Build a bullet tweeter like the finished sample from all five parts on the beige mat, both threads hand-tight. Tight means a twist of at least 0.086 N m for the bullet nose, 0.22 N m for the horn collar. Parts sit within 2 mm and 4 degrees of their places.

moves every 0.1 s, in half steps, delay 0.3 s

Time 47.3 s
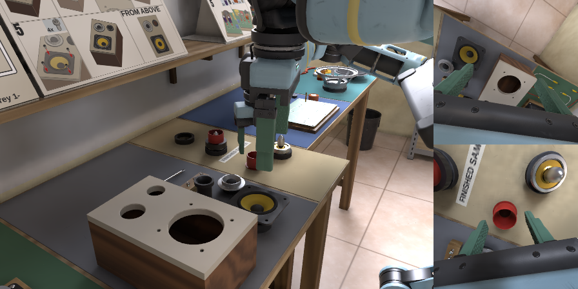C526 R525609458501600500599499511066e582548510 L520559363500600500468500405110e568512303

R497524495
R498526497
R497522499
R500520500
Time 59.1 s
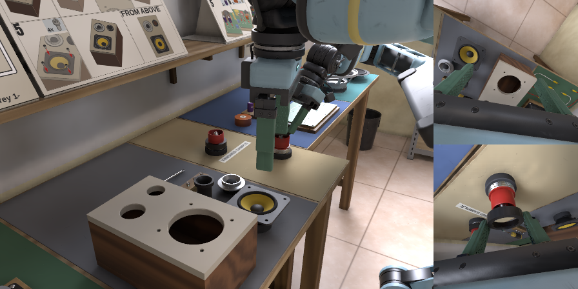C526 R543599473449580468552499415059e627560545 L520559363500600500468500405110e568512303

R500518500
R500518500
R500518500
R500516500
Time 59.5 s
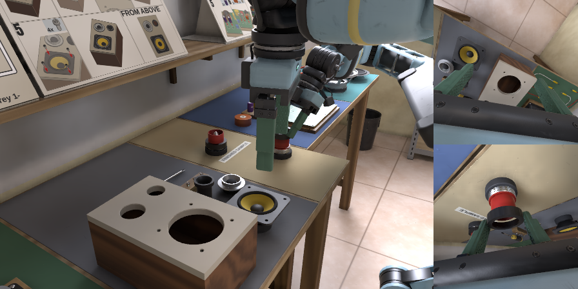C526 R543603473449580469552500415059e626561545 L520559363500600500468500405110e568512303

R503518501
R500518500
R500516500
R500516500
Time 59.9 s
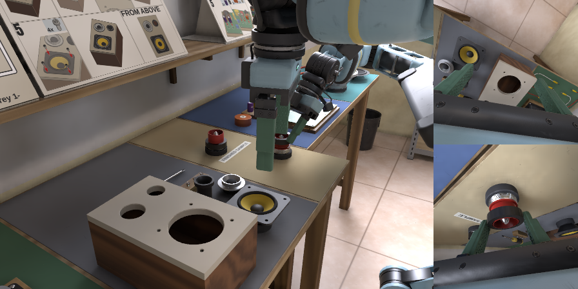C526 R543607473449580469552500415059e626564545 L520559363500600500468500405110e568512303

R500516500e500498500
hold
hold
hold
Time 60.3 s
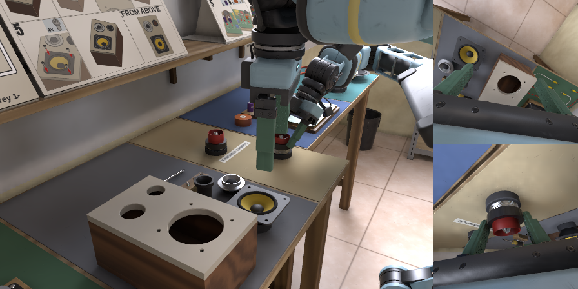C526 R543610473449580469552500415059e626565546 L520559363500600500468500405110e568512303

R500502500499500498517
hold
hold
hold
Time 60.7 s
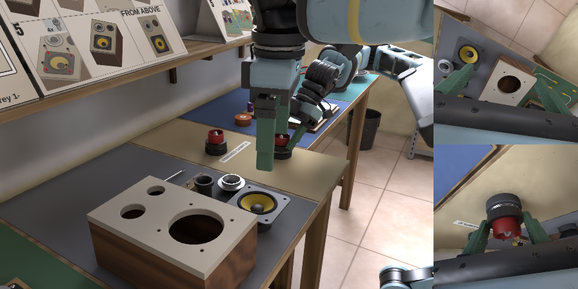C526 R543611473449580469552500415059e626564545 L520559363500600500468500405110e568511303

R500500500503500493500
R500502500512500482500
R500502500516500474500
R500502500517500472500
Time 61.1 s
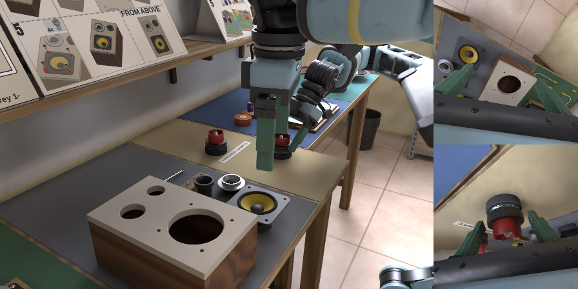C526 R543612473450581469552499415076e626564545 L520559363500600500468500405110e568511303

R500502500519500470500
R500502500519500470500
R500502500519500470500
R503502501519500470500
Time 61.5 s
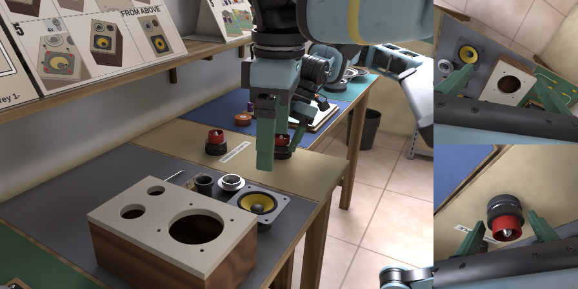C526 R543612473466592479552499415076e617560542 L520559363500600500468500405110e568511303

R503500501517500472500
R501498502517500472500
R500498500513500479500
R500500500508500490500
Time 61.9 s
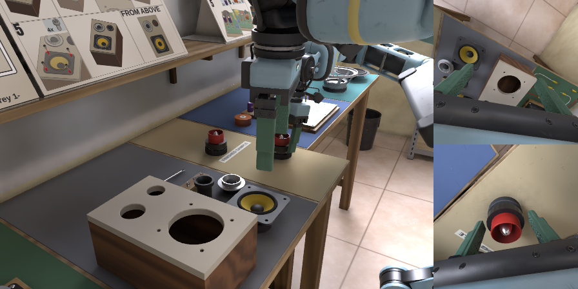C526 R544612473488599492552499415076e605555535 L520559363500600500468500405110e568511303

Re497492495
R501500502500500500500
hold
hold
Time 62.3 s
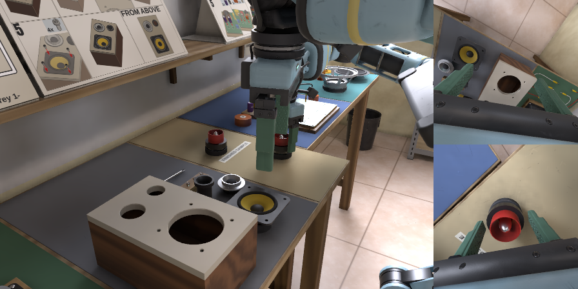C526 R544612473501600500552500415076e597553529 L520559363500600500468500405110e568511303

R500500500500546500460
R500500500500590500460e499488496
R499500498500604500460
R499500498500606500460
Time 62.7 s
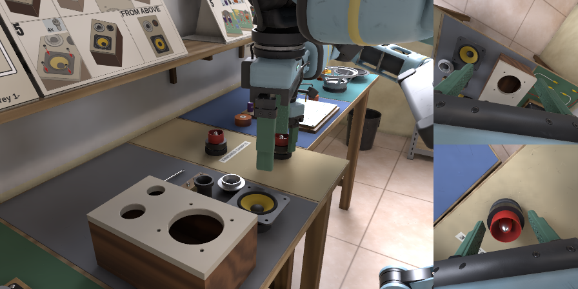C526 R544612473501600500548500412076e598552529 L520559363500600500468500405110e568512303

R500502500500608500490e502484496
R500502500500610500490
R499502498500608500490
R499502498500606500500e503486498
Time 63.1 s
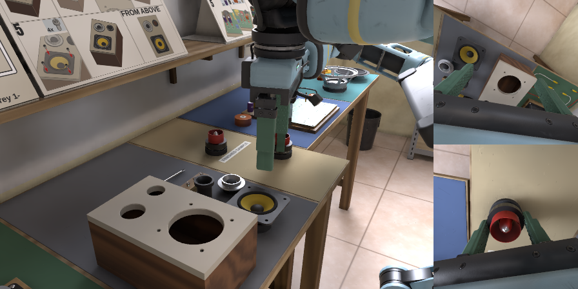C526 R544612473501600500471500404059e598550528 L520559363500600500468500405110e568512303

R499502498500606500500
R499502498500608500500
R499502498500608500500e501484494
R499502498500606500500
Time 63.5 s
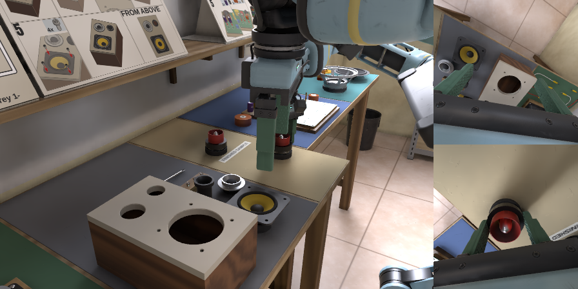C526 R544612473501600500410501456059e598547528 L520559363500600500468500405110e568512303

R499502498500608500500e502480492
R500502500500606500500
R500502500500606500500
R500502500500606500500e500480490
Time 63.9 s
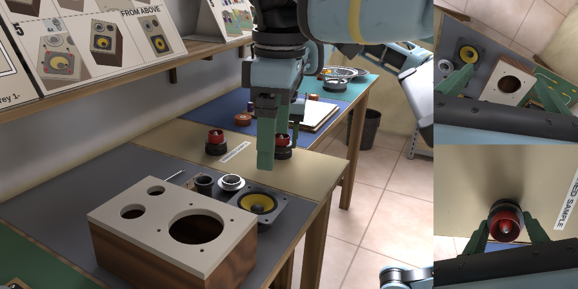C526 R544612473501600499407501536059e599543527 L520559363500600500468500405110e568511303

R498502501502606499500
R498502501502606499500
R498502501500606500500e498498497
R500502500500604500500
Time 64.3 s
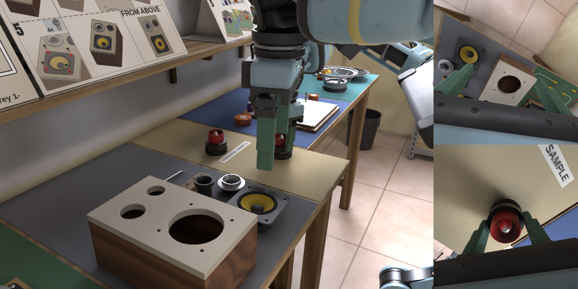C526 R544612473501600500462501593059e599539525 L520559363500600500468500405110e568512303

R498502501500604500500e497504499
R498502501500602500500e498510504
R498502501500602500500
R498502501499602498500e499500498
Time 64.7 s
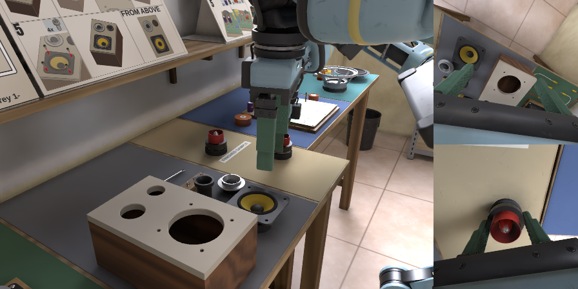C526 R544612473500600500540500592059e599537524 L520559363500600500468500405110e568512303

R498502501500604500500e499506503
R501502502500606500500
R501502502499606498500e502484492
R501502502499606498500
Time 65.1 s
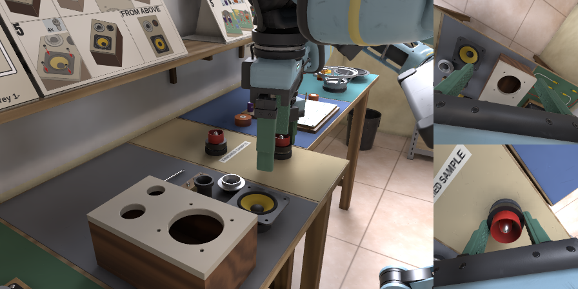C526 R544612473501600500593500537059e599538524 L520559363500600500468500405110e568512303

R501502502500576500500
R501502502500532500500
hold
hold
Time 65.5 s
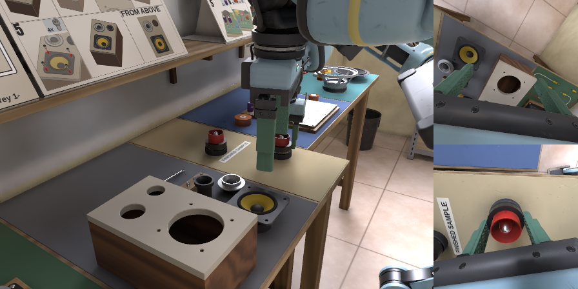C526 R544612473501600500592499461059e599535523 L520559363500600500468500405110e568512303

R501502502500454500514e497532517
R501502502500408500511e493562529
R501502502500392500500
R500500500500392500500
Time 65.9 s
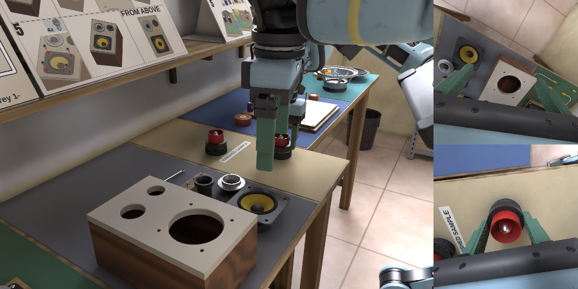C526 R544612473501600500591499459059e599535522 L520559363500600500468500405110e568512303

R499498498500392500500
R500500500500392500500
R500500500500392500500e501510504
R500500500500392500500
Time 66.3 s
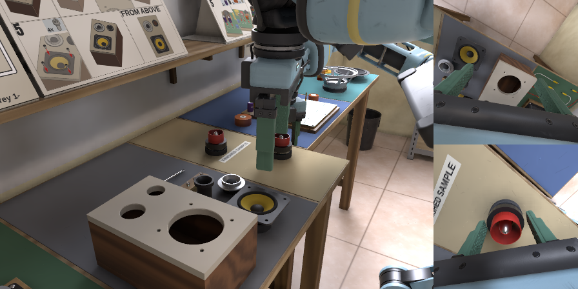C526 R544612473501600500593499538070e598544527 L520559363500600500468500405110e568512303

R500500500500392500500
R500500500500394500500
R500500500500392500500e499508503
R500500500500392500500
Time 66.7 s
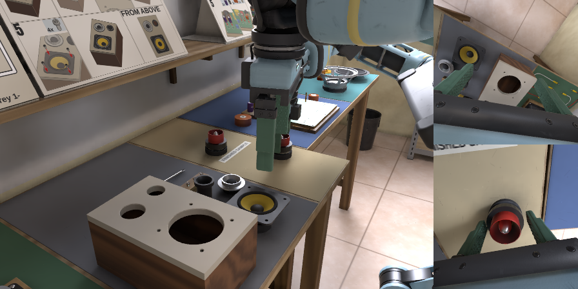C526 R544612473501600500535500594070e598548528 L520559363500600500468500405110e568512303

R500500500500390500500
R500500500500392500500
R500500500500392500500e498510501
R500498500500392500500
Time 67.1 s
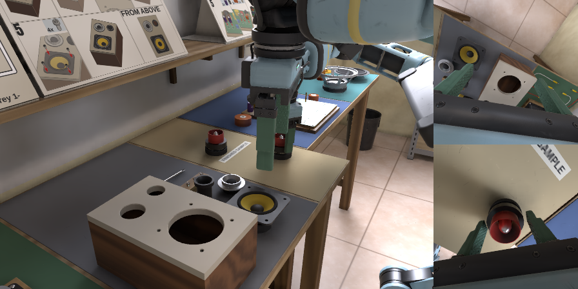C526 R544612473501600500455500589070e598550529 L520559363500600500468500405110e568511303

R500498500500392500500
R500500500500392500500e497508499
R500502500499392498500
R500500500499392498500
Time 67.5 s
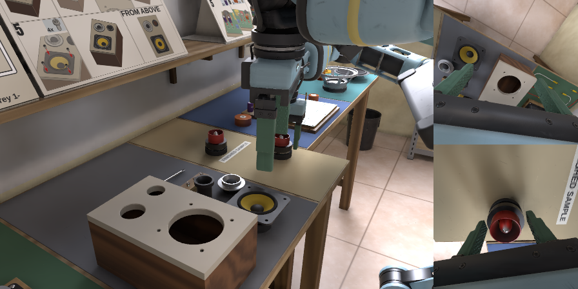C526 R544612473501600500404500527070e597553529 L520559363500600500468500405110e568512303

R500500500500392500500e497508499
R500498500500392500500
R500500500500392500500
R498500501500394500500e497508499
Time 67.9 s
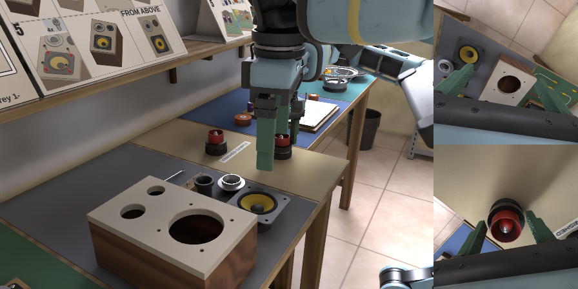C526 R544612473501600500414501448070e597556530 L520559363500600500468500405110e568512303

R500500500500392500500
R500500500500400500500
R500500500500438500500
R500500500500478500500
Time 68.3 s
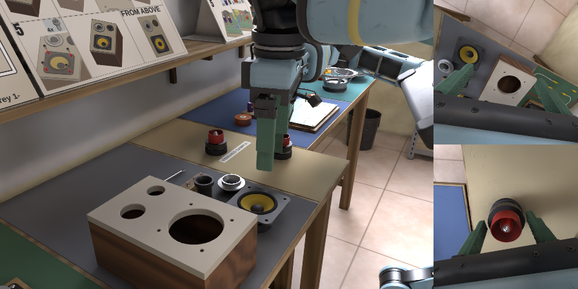C526 R544612473501600500480500402070e597558530 L520559363500600500468500405110e568512303

hold
hold
R500500500500546500460e501486497
R500500500500592500460
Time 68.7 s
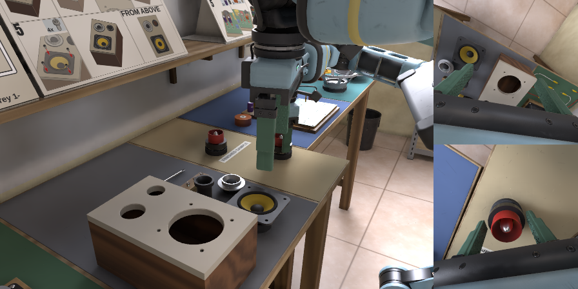C526 R544612473501600500518500402070e597560530 L520559363500600500468500405110e568512303

R500500500500608500460
R500500500500608500490
R500500500500608500490e503488501
R502502499498610501490
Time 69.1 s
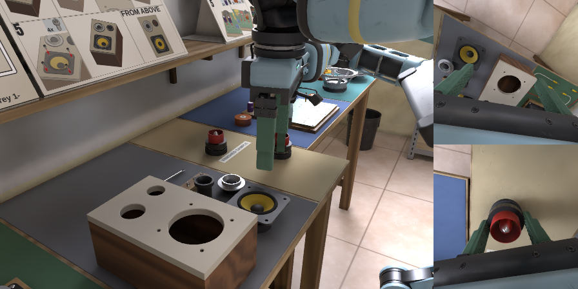C526 R544612473501600500474500403059e597558530 L520559363500600500468500405110e568511303

R502502499500610500500
R502502499500608500500e503490501
R503502501500610500500
R503502501500608500500e504486499
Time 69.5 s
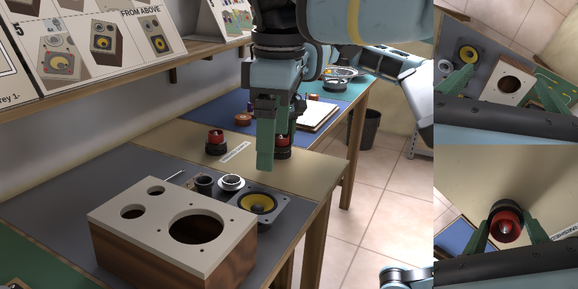C526 R544612473501600500411501454059e597556530 L520559363500600500468500405110e568512303

R502502499500606500500
R501502497501608502500
R501502497501610502500e499488496
R501502497500608500500
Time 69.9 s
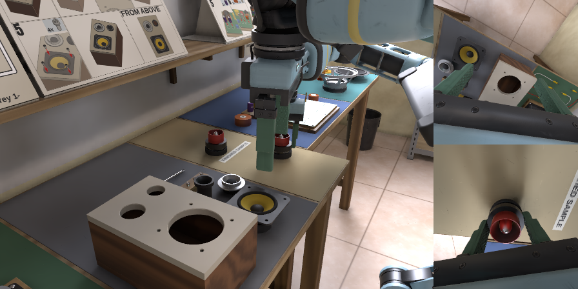C526 R544612474501600499406501534059e597554529 L520559363500600500468500405110e568511303

R501502497500608500500e499488496
R501502497500608500500
R501502497500608500500e501482494
R499502498500608500500
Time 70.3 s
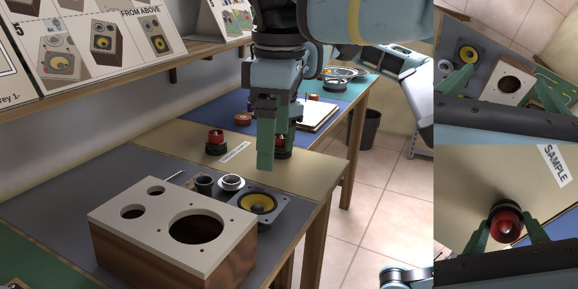C526 R544612474501600500461501592059e598551529 L520559363500600500468500405110e568512303

R499502498500610500500
R498502497500608500500
R497502499500608500500e500482493
R497502499502608499500
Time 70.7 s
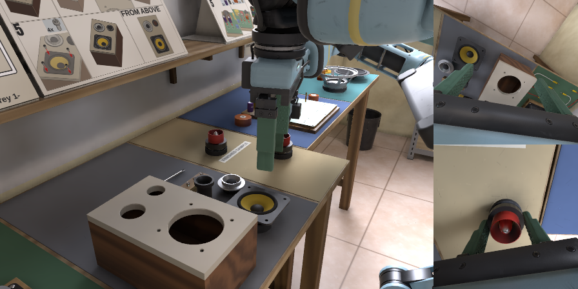C526 R544612474501600500542500591059e598548528 L520559363500600500468500405110e568512303

R498502501502610499500
R498502501500608500500
R497502502500608500500e503480493
R497502502500602500500
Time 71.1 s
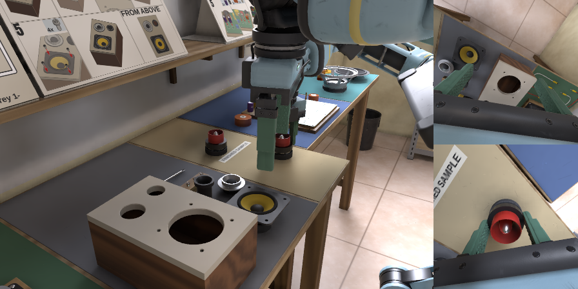C526 R544612473501600500595499531059e598545527 L520559363500600500468500405110e568512303

R497502502500562500500
R498502501500522500500
hold
R499502503
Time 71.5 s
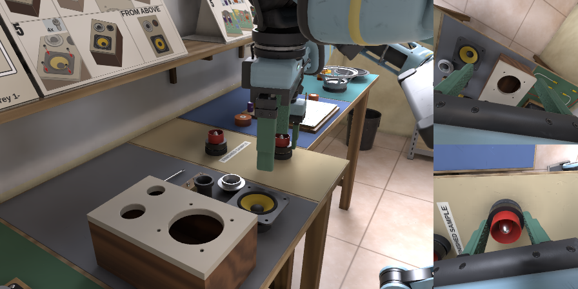C526 R544612473501600499590499457059e599541526 L520559363500600500468500405110e568512303

R499502503500492500515
R499502503500452500511
R498500501500410500500
R500500500500394500500e498512504
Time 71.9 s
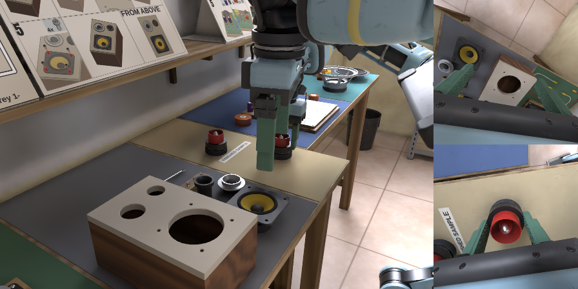C526 R544612473501600500588499453060e599541525 L520559363500600500468500405110e568512303

R500500500500392500500
R500500500500392500500
R500500500500390500500
R500500500500390500500
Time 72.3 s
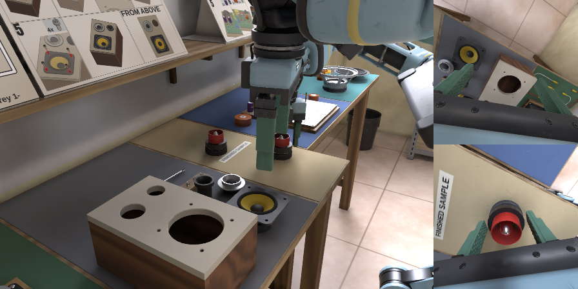C526 R544612473501600500599499517070e599543527 L520559363500600500468500405110e568512303

R500500500500390500500e499508503
R500500500500392500500
R500500500500392500500
R500500500500390500500
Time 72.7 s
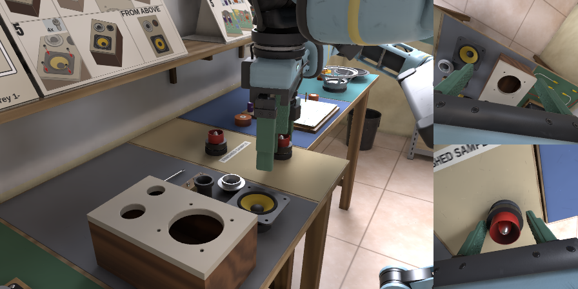C526 R544613473501600500553500585070e598548528 L520559363500600500468500405110e568512303

R500500500498390501500e501512504
R500500500500390500500
R500500500500392500500
R500502500500392500500e498510501
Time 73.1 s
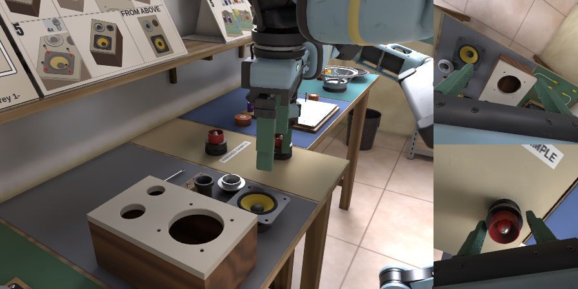C526 R544612473501600500473500596070e598551528 L520559363500600500468500405110e568512303

R500500500500390500500
R500498500500390500500
R500500500500390500500e499510503
R500502500500390500500
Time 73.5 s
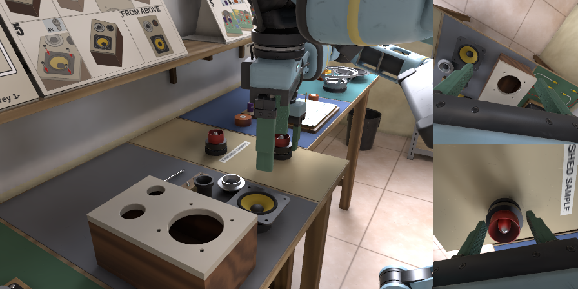C526 R544613473501600500411501545070e597553529 L520559363500600500468500405110e568512303

R500500500500392500500
R500500500499390498500e498510501
R500500500500392500500
R500500500500392500500
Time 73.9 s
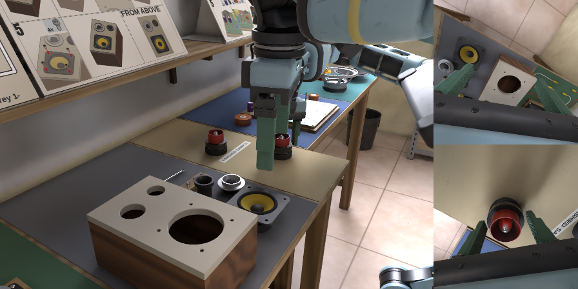C526 R544612473501600500407501464070e597555529 L520559363500600500468500405110e568512303

R500500500500398500500e497508499
R500500500500436500500
R500500500500478500500
hold
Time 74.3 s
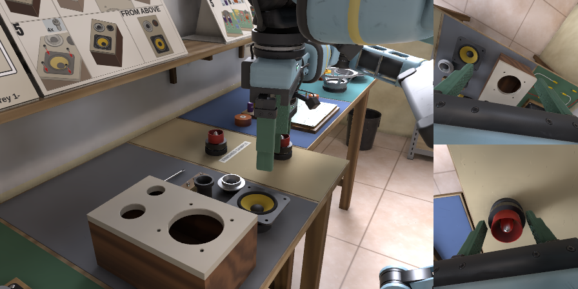C526 R544612473501600500463500407070e597558530 L520559363500600500468500405110e568512303

hold
R500500500500548500460
R500500500500594500460e501486497
R500500500500608500460
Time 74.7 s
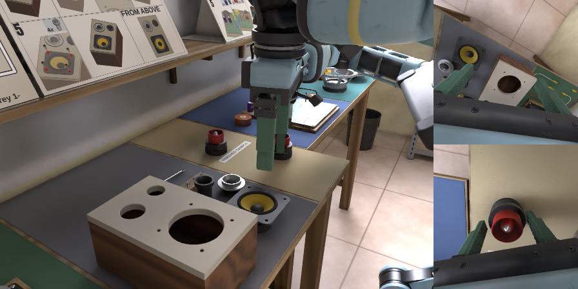C526 R544612473501600500481500402070e597558530 L520559363500600500468500405110e568512303

R500500500500610500490
R500500500500610500490
R500500500500610500490e502488499
R500502500500610500500
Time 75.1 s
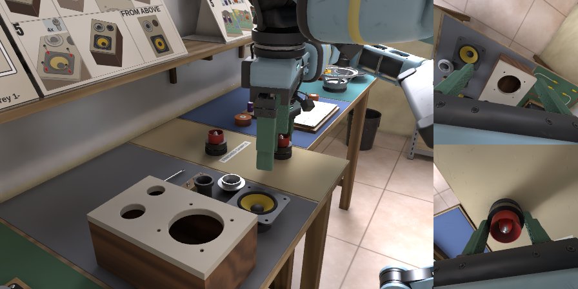C526 R544612473500600500425500434060e597557530 L520559363500600500468500405110e568512303

R500502500500608500500e503486498
R500502500500610500500
R500502500500608500500
R500502500500610500500e501488497
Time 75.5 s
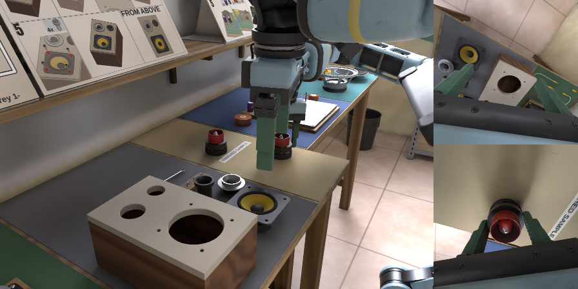C526 R544612473501600500401501511060e597555529 L520559363500600500468500405110e568511303

R500502500500610500500
R498502501500612500500
R498502501500610500500e503484498
R498502501500608500500
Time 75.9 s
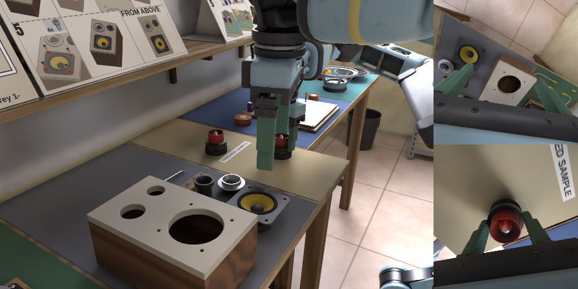C526 R544612473501600500442501581060e598552529 L520559363500600500468500405110e568512303

R500502500500608500500
R500502500500610500500e502484496
R500502500500612500500
R500502500500610500500
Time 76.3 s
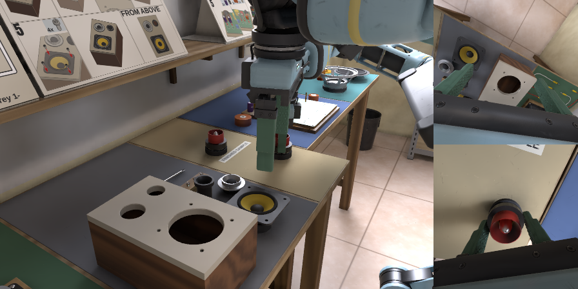C526 R544613473501600500520500598060e598549528 L520559363500600500468500405110e568512303

R499502503500608500500
R501502502500610500500e504480495
R501502502500610500500
R500502500500608500500
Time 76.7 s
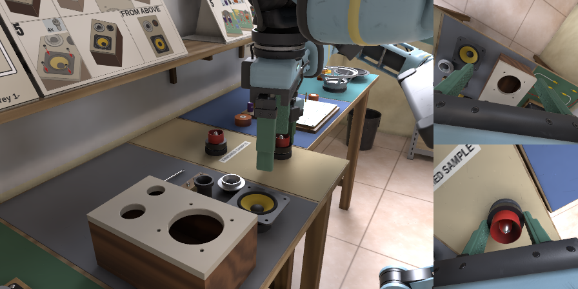C526 R544613473501600500591499541060e598546527 L520559363500600500468500405110e568512303

R500502500500600500500
R500502500500564500500
hold
hold
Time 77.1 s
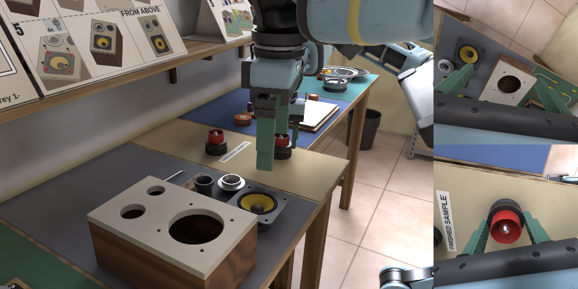C526 R544613473501600500595499470060e598543526 L520559363500600500468500405110e568512303

hold
R502502499500456500514e500500500
R502502499500412500510
R500500500500396500500
